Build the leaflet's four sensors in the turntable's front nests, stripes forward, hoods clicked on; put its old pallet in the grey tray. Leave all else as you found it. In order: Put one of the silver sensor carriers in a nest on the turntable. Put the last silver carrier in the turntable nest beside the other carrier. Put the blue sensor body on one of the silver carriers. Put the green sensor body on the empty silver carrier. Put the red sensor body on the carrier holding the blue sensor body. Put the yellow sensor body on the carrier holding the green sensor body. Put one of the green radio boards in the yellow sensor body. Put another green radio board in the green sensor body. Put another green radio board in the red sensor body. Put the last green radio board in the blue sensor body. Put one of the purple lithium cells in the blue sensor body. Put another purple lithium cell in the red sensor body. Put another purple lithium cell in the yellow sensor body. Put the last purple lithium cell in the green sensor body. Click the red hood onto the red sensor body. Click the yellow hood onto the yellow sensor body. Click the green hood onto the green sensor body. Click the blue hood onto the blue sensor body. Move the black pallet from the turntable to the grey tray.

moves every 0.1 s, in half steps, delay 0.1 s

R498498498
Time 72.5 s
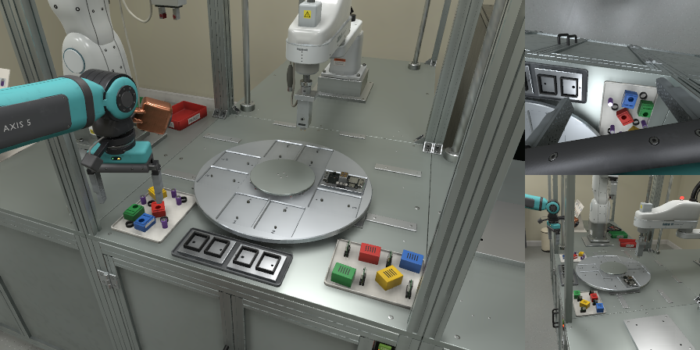C533 R430624416500600500400500502110

B499496500
B496486500
B491472501
B486459501
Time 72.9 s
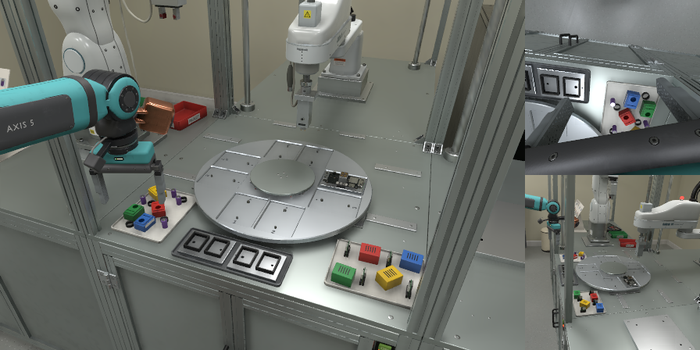C533 R433624415500600500400500502110

B483449501
B481442501
B481439501
B481440501
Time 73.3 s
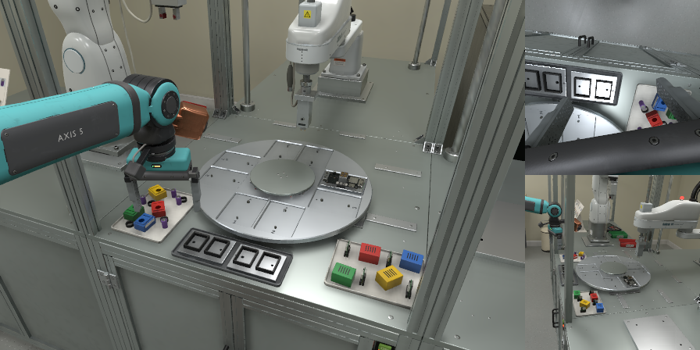C533 R454624407500600500400500501110

B483446500
B485454500
B489466500
B494480501
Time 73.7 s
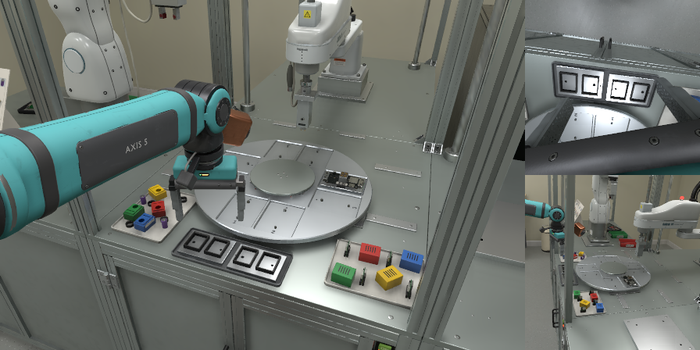C533 R475624401500600500400500501110

hold
hold
hold
hold
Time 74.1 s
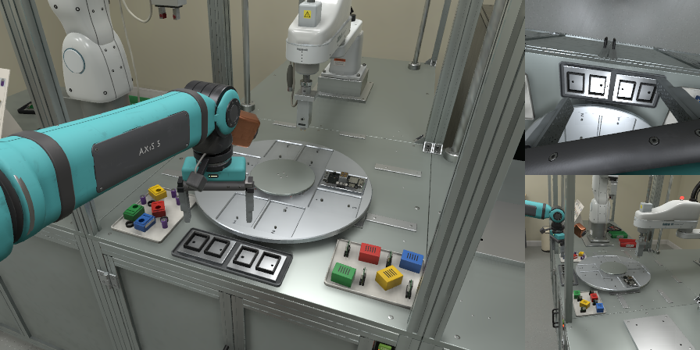C533 R478624400500600500400500501110

R472492493504496500500
R440488487508490500500
R396478478514484500500
R363472471518478502500
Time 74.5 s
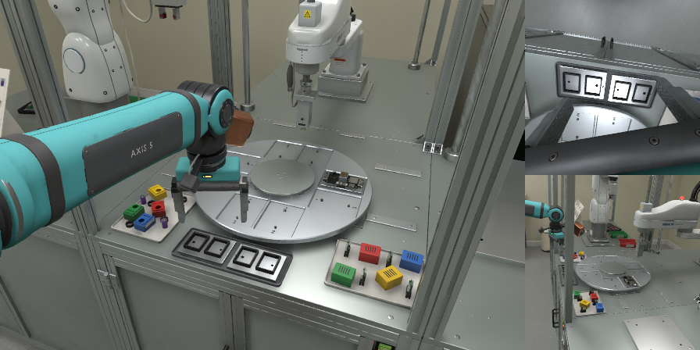C533 R473623399500600502400500498110

R341468467520476502500
R331468466522474504500
R325468466522474504500
R325466466522472506500
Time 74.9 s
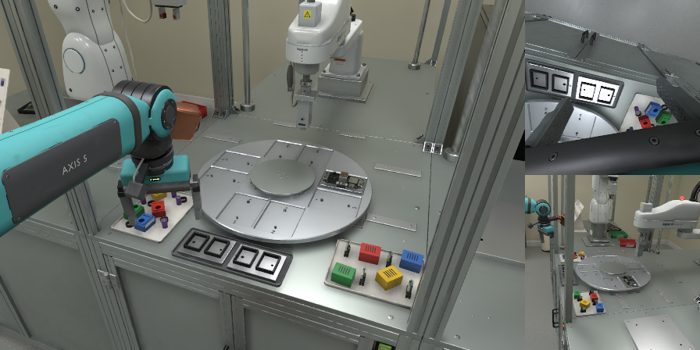C533 R450619395499599512401501486110

R323466466522472508500
R323464468524474507500
R321464472526474509500
R319462478528476511500
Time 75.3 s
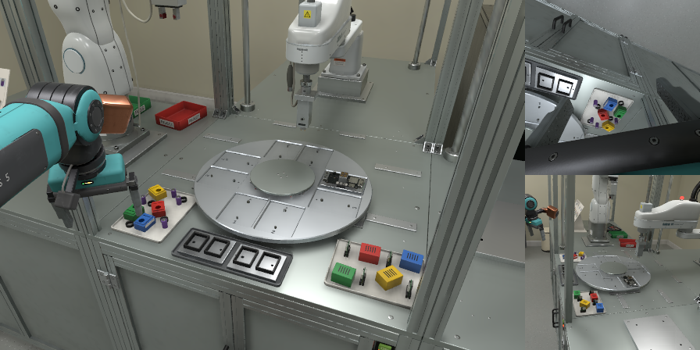C533 R424614390495597523404501472110

R320462488530478513500
R318460500532480517500
R320458518538482519500
R323454538544484523500
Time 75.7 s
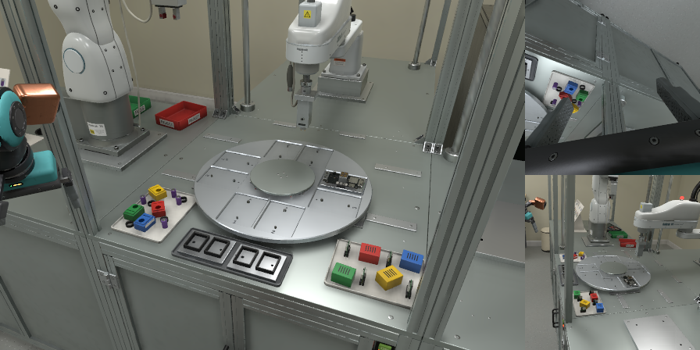C533 R396609388486592537408501461110

R327456564551480529500
R336458585555472533500
R350466601557464537500
R368470607555460537500
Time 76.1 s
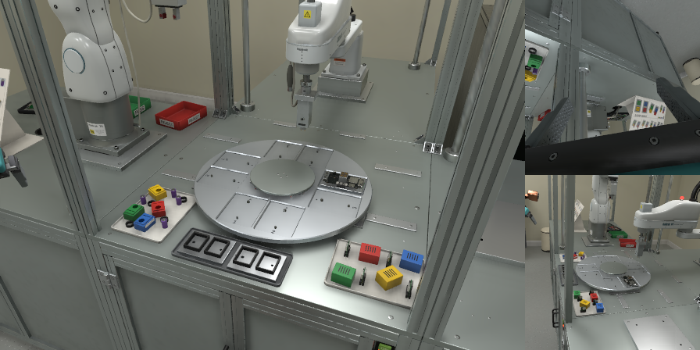C533 R371603398469577556413500451110

R398476598549464535500
R426482584539470529500
R457488557526480521500
R479492532
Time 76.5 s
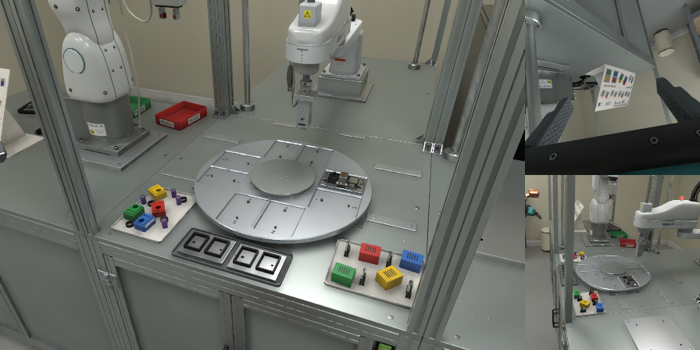C533 R354599412446556563424500436110

hold
R498496504
hold
hold
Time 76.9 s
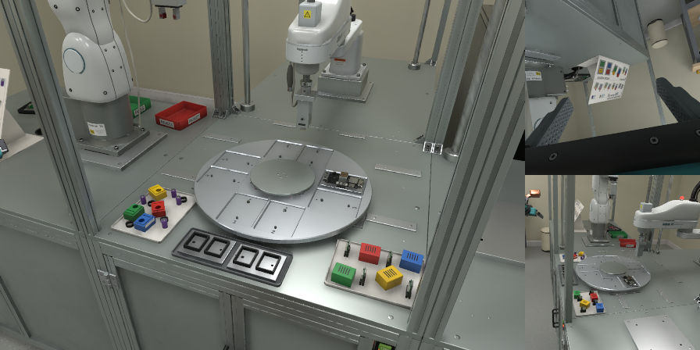C533 R353599415442551564426500433110

hold
hold
hold
R502494496
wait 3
R500498498
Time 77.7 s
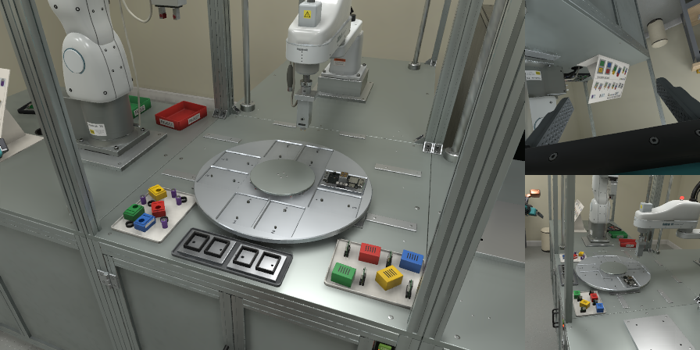C533 R353598415442551564426500433110

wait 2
R507502476492500492460
R519506452482500484460
R544512417469498471462
R572522392459498463500
R602530382455496459500
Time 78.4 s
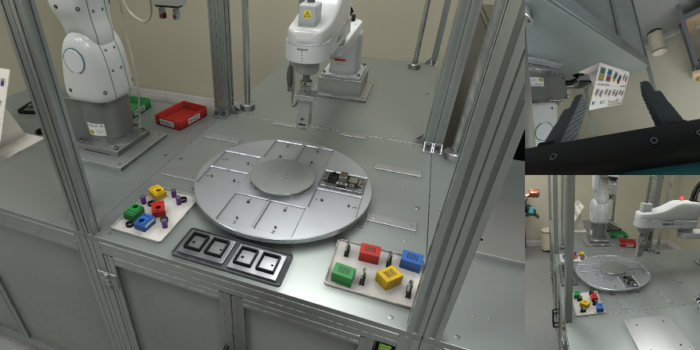C533 R355600410445558560426500433066

R626538383457496459500
R642542397461494463500
R652546413465492467500
R659550433469490471500
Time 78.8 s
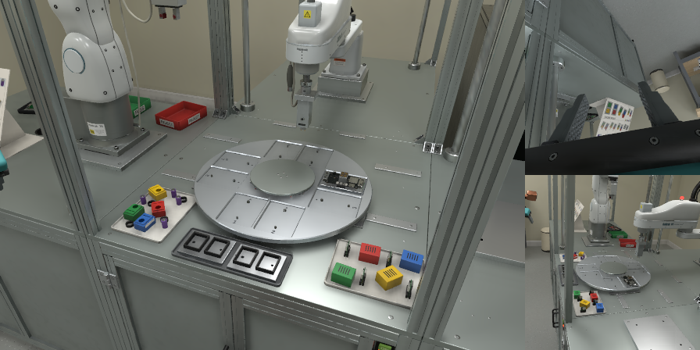C533 R371605393458580544428500431066

R661554451473488473500
R663556473475486473500
R664558495477484474500
R662560517479482474500
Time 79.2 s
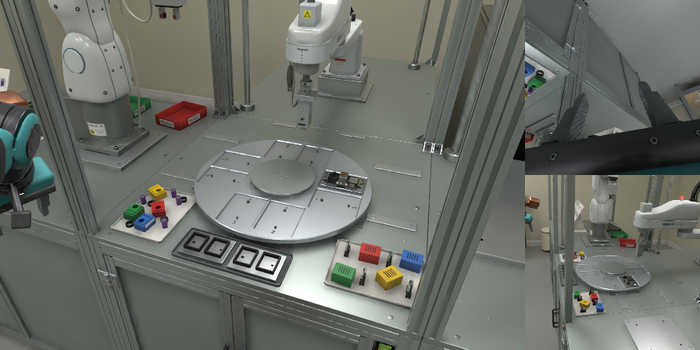C533 R395613384469590529432500427066

R659562537480480476500
R653562553482480476500
R647560567484478478500
R642560579486478478500
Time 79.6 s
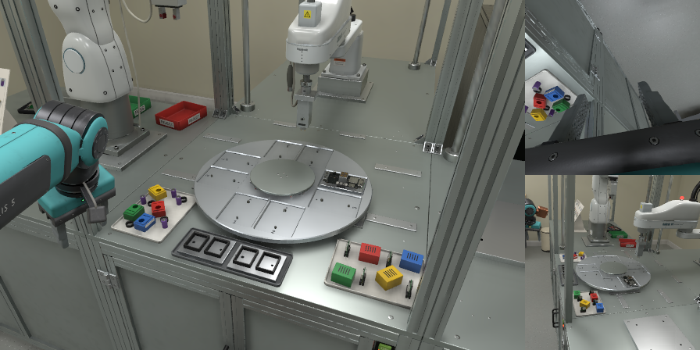C533 R419622388478596517439500421066

R640560587488478478500
R636560591488478478500
R636560593490476480500
R632558595490476480500
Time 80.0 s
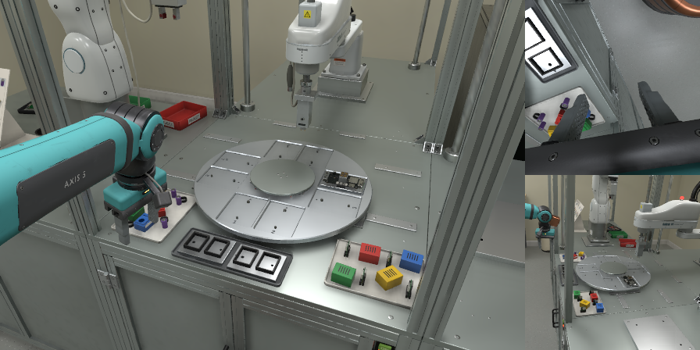C533 R440631401487599508449500414066

R628556591492478480500
R612548580494480482500
R587538562496484486500
R557524539498490490500
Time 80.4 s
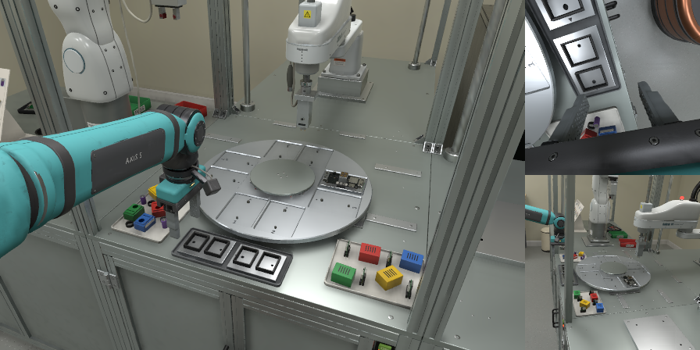C533 R460640415496600501459500409066

R528512521
hold
hold
hold
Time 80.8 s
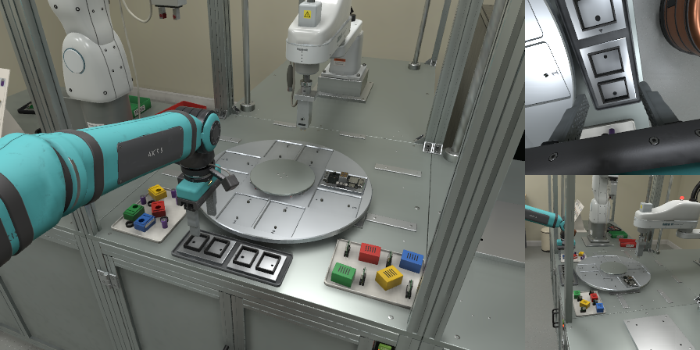C533 R467643420500600500463500407066

hold
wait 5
R498522500
R498546500
R498572500
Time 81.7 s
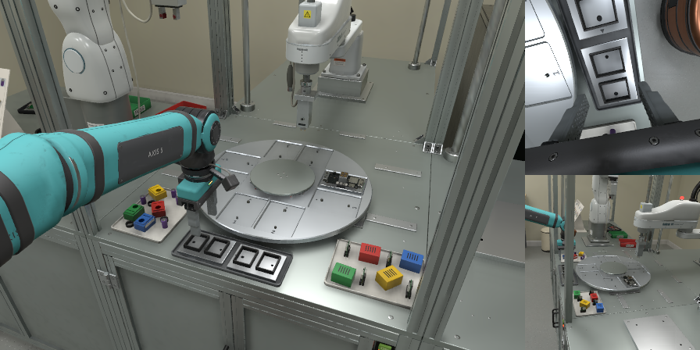C533 R467644420500600500463500407066

R500580498
R500572498
R500556498
R498534498
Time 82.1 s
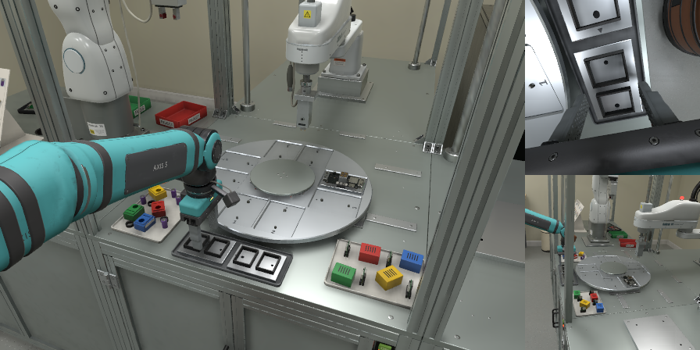C533 R467655420500600500463500407066

R498518498
hold
R500500498500500500474
hold
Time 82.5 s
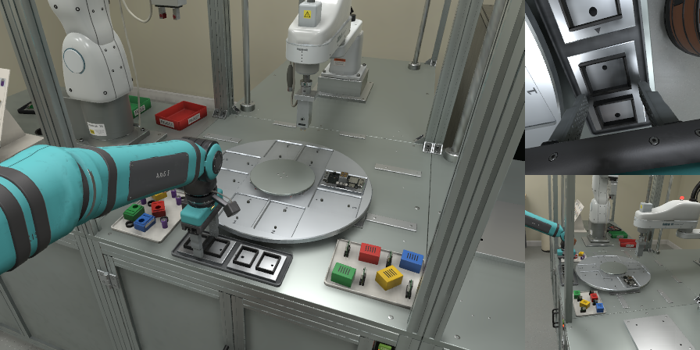C533 R467660420500600500463500407066

hold
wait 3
R498480498
R500460502500504500500
R506438512500520500500
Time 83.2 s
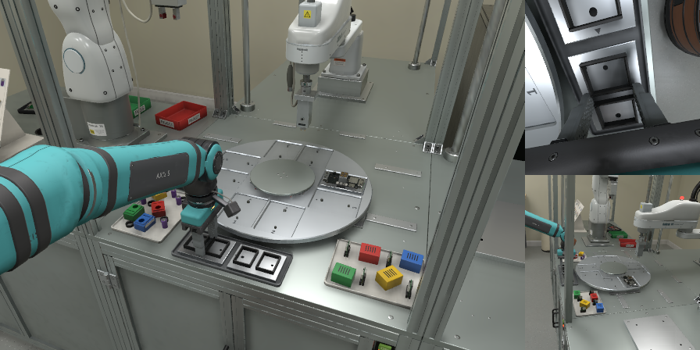C533 R467660420500600500463500407052

R516426524500538500500
R527436537500562500500
R535454547500578500500
R539474555500588500500
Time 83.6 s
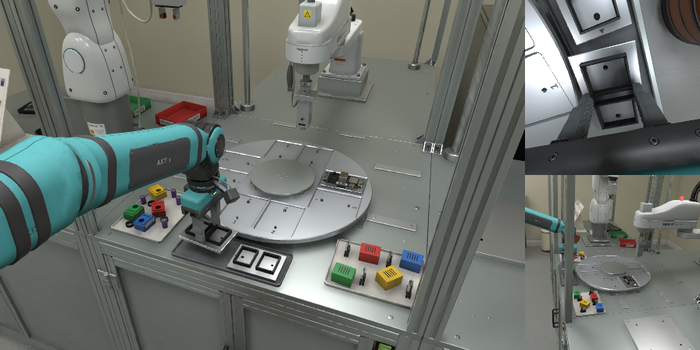C533 R469650423500600500449500414052

R541484559500594498500
R543490559500594498500
R543490559500596498500
R543492559502596498500
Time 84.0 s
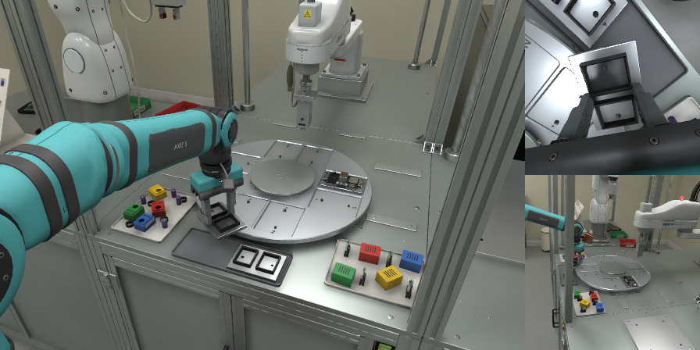C533 R475647432499600500415499448052

R541490559502596498500
R541492559500594498500
R539492557500592500500
R535492549500580500500
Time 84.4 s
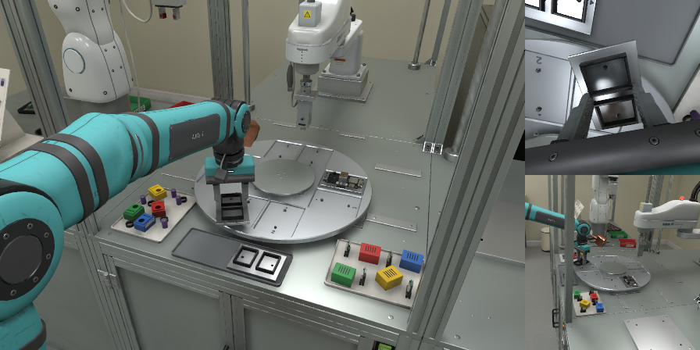C533 R482646441500600500400500496052

R527492539500564500500
R516494524500540498500
hold
R502496504
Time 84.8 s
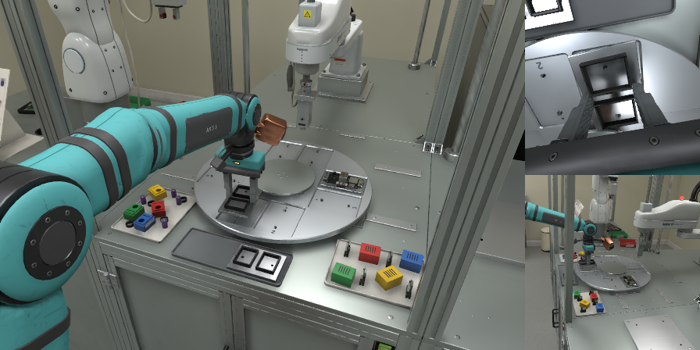C533 R487646448499600500406500533052

hold
hold
hold
R498512500502502500500
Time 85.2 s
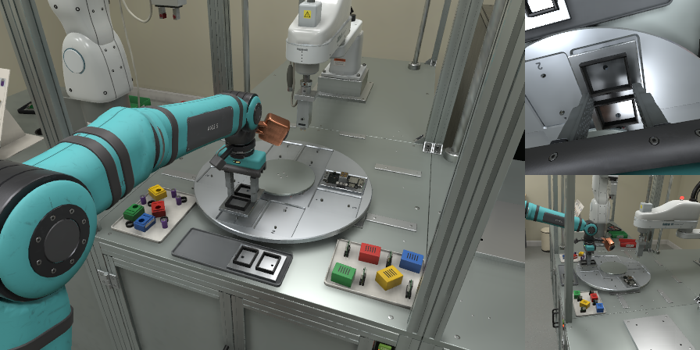C533 R487646449500600500407500537052

R498528500
R498536500
R498532500
R498524498
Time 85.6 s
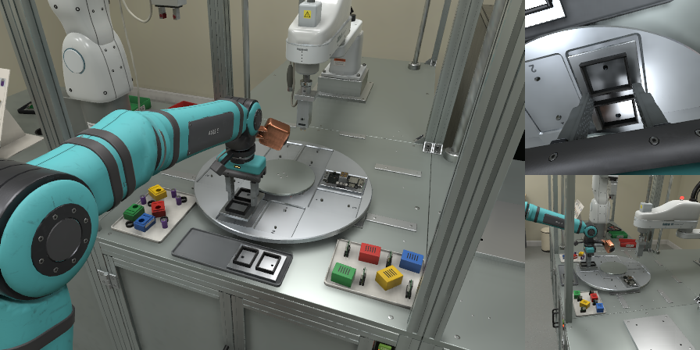C533 R487650449500600500407500537052

R498520498
hold
hold
hold
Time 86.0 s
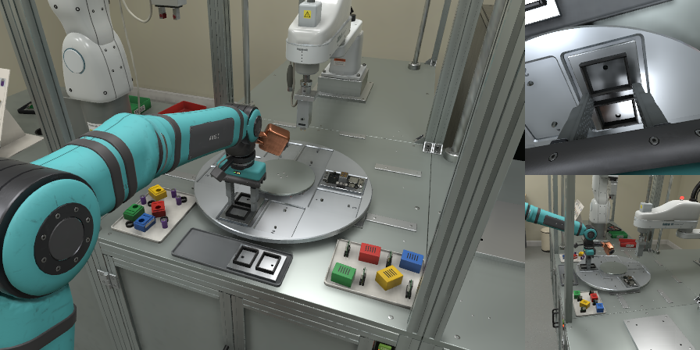C533 R487654449500600500407500537052

hold
R498500498500500500510
R498500498500500500509
hold
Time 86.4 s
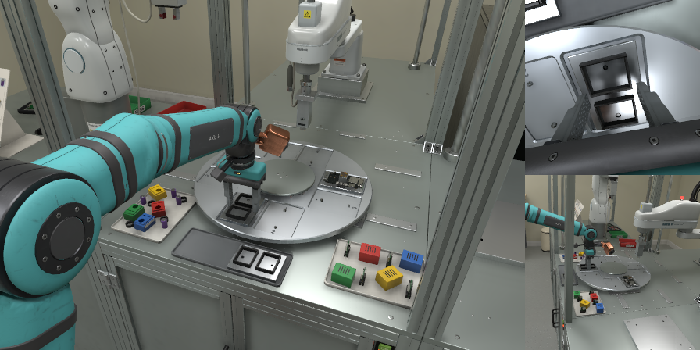C533 R487654449500600500407500537061

hold
R498482498
R500458496500496500500
R502438482500482500500
R507428460502460500500
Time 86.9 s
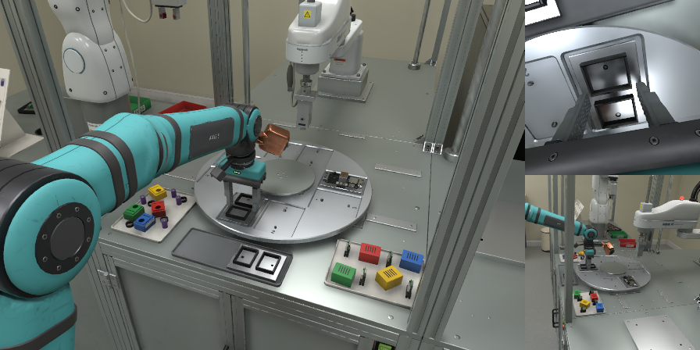C533 R487652449500600500407500537061

R511436438500436500500
R514456424500420500500
R518474416500412500505
R518486414500408500500
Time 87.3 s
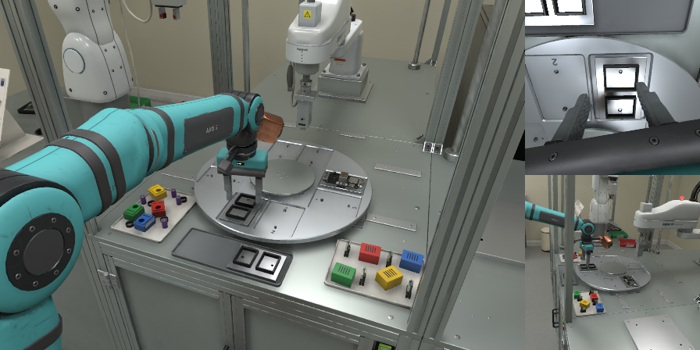C533 R488643442500600500401500511061

R518488412500406500500
R518490412500406500500
R516490412500406500500
R516492412500406500500
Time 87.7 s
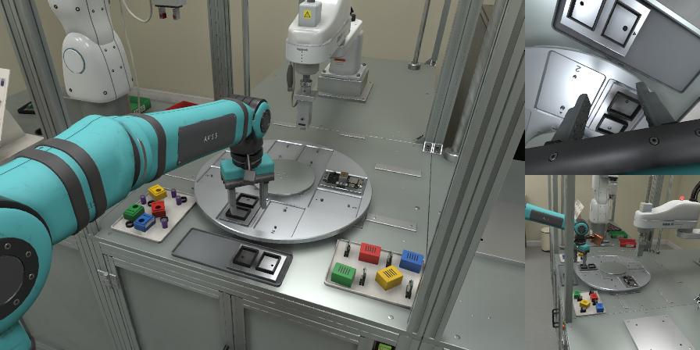C533 R492641429500600500407500463066

R516492414500408500500
R516496414500408500500
R516504422500418500500
R513514438500434500500
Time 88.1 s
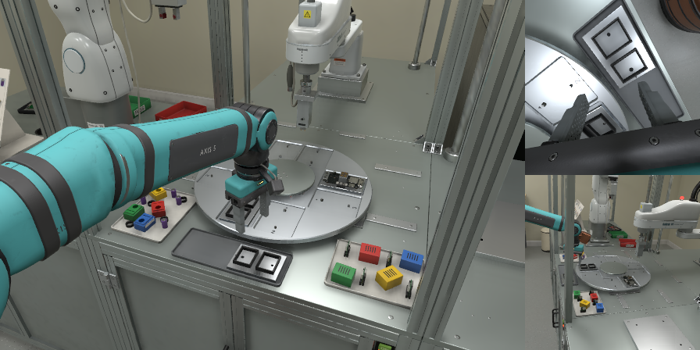C533 R494641416500600501436500423066

R507520458498456500500
R503514476
hold
hold
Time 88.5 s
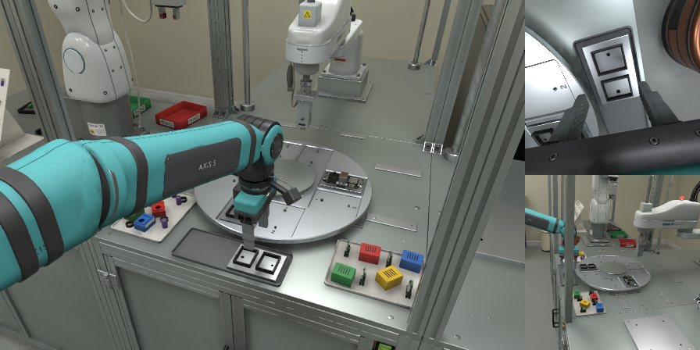C533 R496643408499600500461500408066

hold
R498498498
hold
R498510498
R498534498
R498558498
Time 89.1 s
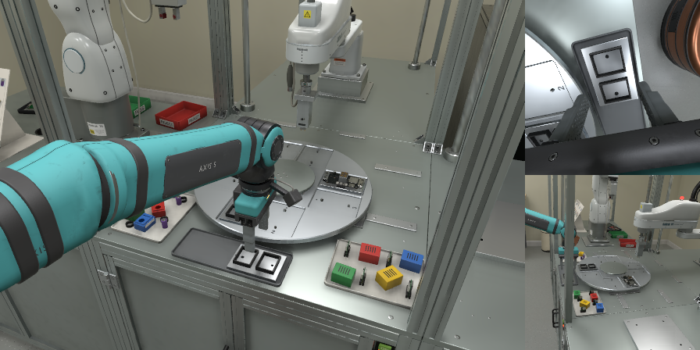C533 R496644408499600500463500407066

R498576498
R498576498
R498564498
R498544498
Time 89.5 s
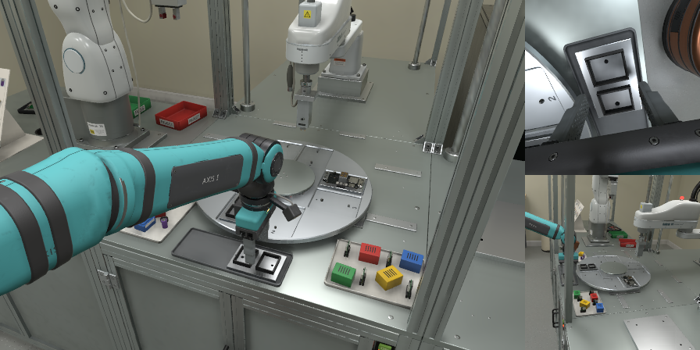C533 R496654408499600500462500407066

R498524498
hold
hold
R498498498500498498474
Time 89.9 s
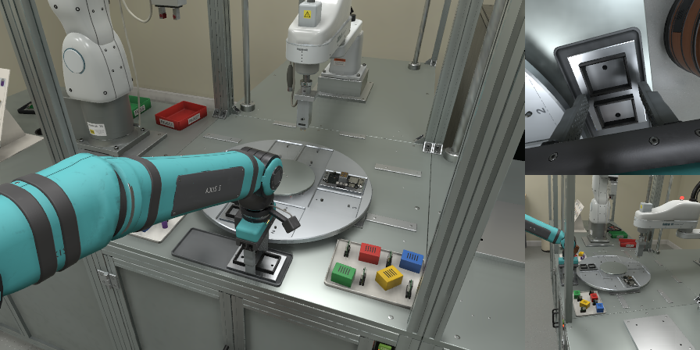C533 R496660408499600500462500407066

hold
hold
hold
hold
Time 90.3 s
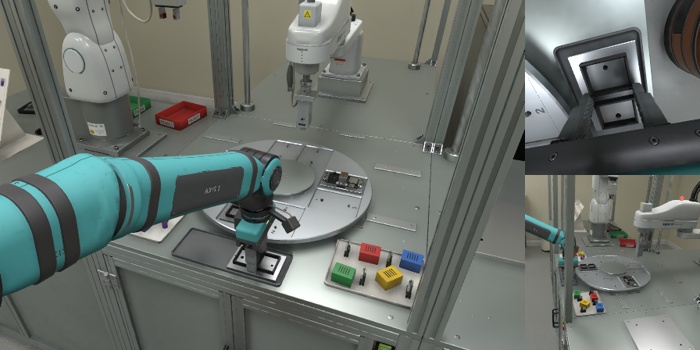C533 R496660408500600500463500407052

hold
R500480498
R500458500502504500500
R504428510502516500500
R508408522500534500500
R517418540500556500500
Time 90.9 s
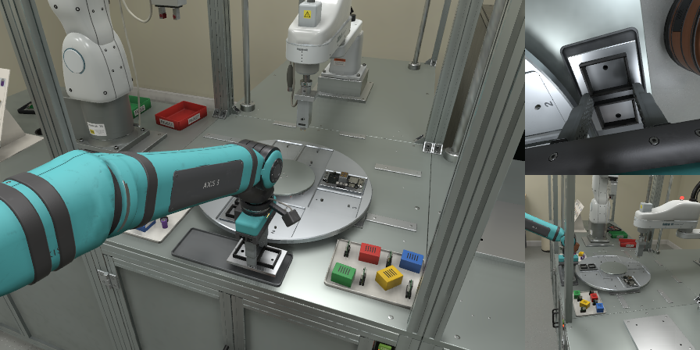C533 R497654408500600500460500409052

R523442554500576500500
R527470561500588500500
R529486565500594500500
R529494567500596500500
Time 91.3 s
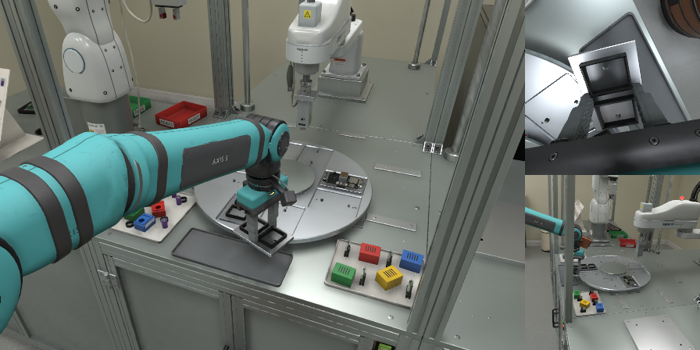C533 R500645416500600500428500431052

R529498569502598498500
R529500569502598498500
R529500569502598498500
R529500567500598500500
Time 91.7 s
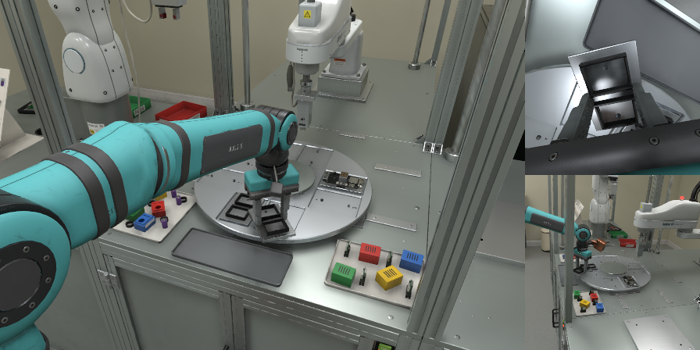C533 R505646427500600500403500476052

R529500565500594500500
R525500557500582500500
R521498546500566498500
R513496530500542498500
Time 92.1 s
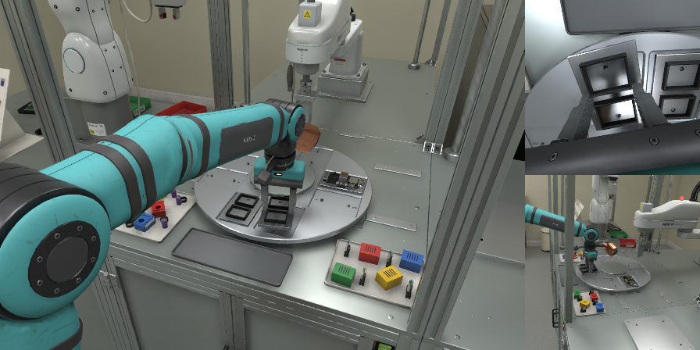C533 R509646437499600500403499524052

hold
hold
hold
R498496498
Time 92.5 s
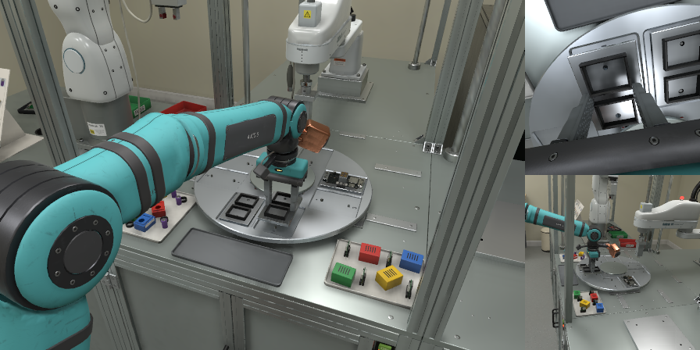C533 R511646440500600500407500537052

hold
R498498498
R498512498
R498526496500502500500
R498534496
R498532496
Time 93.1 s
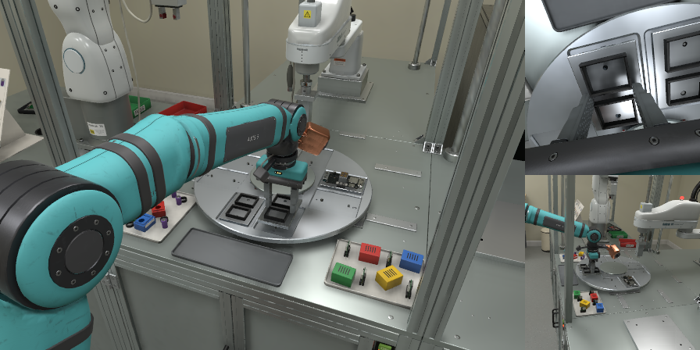C533 R511649440500600500407500537052

R498524498
R498520498
hold
R498506498
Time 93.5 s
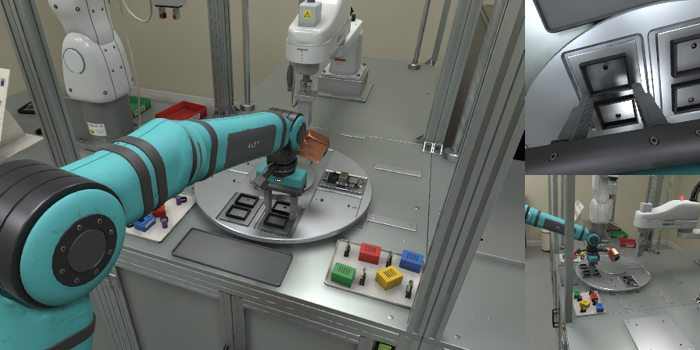C533 R511653440500600500407500537052

hold
hold
R498500498500500500510
R498500498500500500509
hold
